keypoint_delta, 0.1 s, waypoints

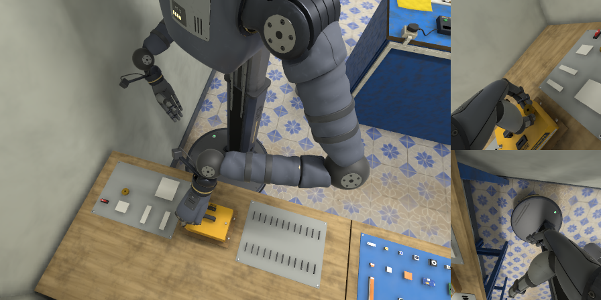R -199 776 526, 61 37 -70, -21 93 31, 96, tips 15 -12 123, 21 106 124, 4 106 125, -13 107 122, -28 104 102. L -110 743 149, 0 100 0, 56 0 83, 17, tips 17 -28 124, 24 -60 125, 6 -59 125, -10 -40 62, -21 -40 56. Base. Camera 847, -1 90 44, 100 1 0

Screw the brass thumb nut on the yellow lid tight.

R499500500501501500501500500 L501500501499500477500501525t498488497i499507497m499505497r500500497l500500498 B500500500
